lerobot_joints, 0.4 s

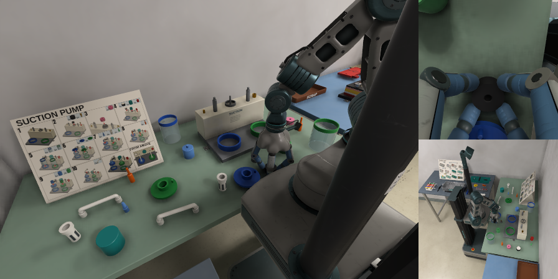R joints 83 -125 6 144 -1 31 -92, 249 -4 27, -2 0 -100, -71 71 2, 38, tips 0 -29 158, 29 0 158, 0 28 158, -28 0 158. Torso joints 587. Base. Camera -130 376 534, 75 -30 -59, -43 -90 -9
{"j1.pos": 83.1, "j2.pos": -125.2, "j3.pos": 5.5, "j4.pos": 143.9, "j5.pos": -1.1, "j6.pos": 31.5, "j7.pos": -92.2, "grip.pos": 24, "thumb_x.pos": 0.0, "thumb_y.pos": -29.0, "thumb_z.pos": 158.0, "index_x.pos": 28.6, "index_y.pos": 0.0, "index_z.pos": 158.4, "middle_x.pos": 0.0, "middle_y.pos": 28.1, "middle_z.pos": 158.3, "ring_x.pos": -28.5, "ring_y.pos": 0.0, "ring_z.pos": 158.4, "t1.pos": 587.2, "forward.pos": 0.0, "left.pos": 0.0, "turn_left.pos": 0.0}

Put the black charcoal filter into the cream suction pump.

{"j1.pos": 82.3, "j2.pos": -122.8, "j3.pos": -0.3, "j4.pos": 141.3, "j5.pos": -1.2, "j6.pos": 39.9, "j7.pos": -93.6, "grip.pos": 13, "thumb_x.pos": 0.0, "thumb_y.pos": -14.9, "thumb_z.pos": 151.5, "index_x.pos": 5.3, "index_y.pos": 0.0, "index_z.pos": 147.1, "middle_x.pos": 0.0, "middle_y.pos": 5.6, "middle_z.pos": 147.1, "ring_x.pos": -5.3, "ring_y.pos": 0.0, "ring_z.pos": 147.3, "t1.pos": 587.2, "forward.pos": 0.0, "left.pos": 0.0, "turn_left.pos": 0.0}
